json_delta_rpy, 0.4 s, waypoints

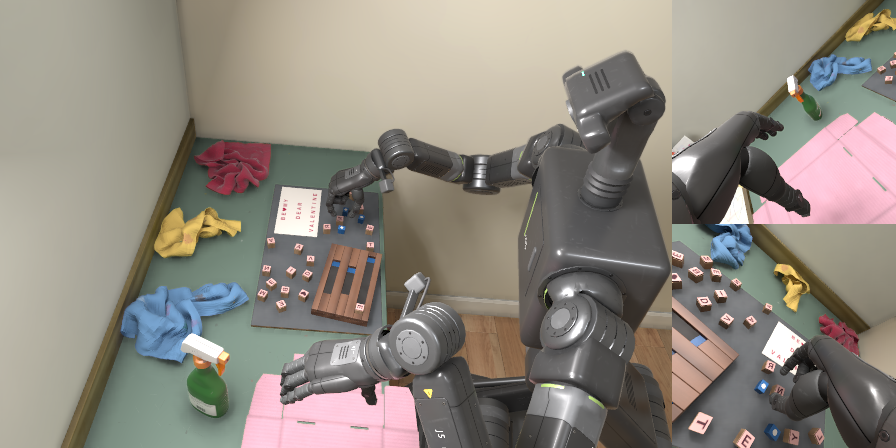R 467 -241 67, -1 0 -100, 99 16 -1, 16, tips 15 25 124, 15 69 126, 6 43 74, -10 40 66, -21 39 60. L 376 349 276, 0 0 -100, -100 0 0, 96, tips 15 12 123, 21 -106 124, 4 -106 125, -13 -107 122, -28 -104 102. Base. Camera 337 762 1014, 10 -71 -70, -97 -22 8

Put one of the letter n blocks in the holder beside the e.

{"right": {"position": {"x": 7.0, "y": -21.5, "z": -10.9}, "rotation": {"roll": 0.0, "pitch": -0.3, "yaw": 0.6}, "grip": 0.17, "thumb": {"thumb_x": 0.1, "thumb_y": -0.1, "thumb_z": 0.0}, "index": {"index_x": 0.0, "index_y": -0.3, "index_z": 0.0}, "middle": {"middle_x": -0.1, "middle_y": 0.2, "middle_z": 0.3}, "ring": {"ring_x": 0.0, "ring_y": 0.0, "ring_z": -0.1}, "little": {"little_x": 0.3, "little_y": 0.0, "little_z": 0.2}}, "left": {"rotation": {"roll": 0.1, "pitch": 0.0, "yaw": 0.0}}, "base": {"forward": -0.1, "left": -0.3, "turn_left": 0.0}}
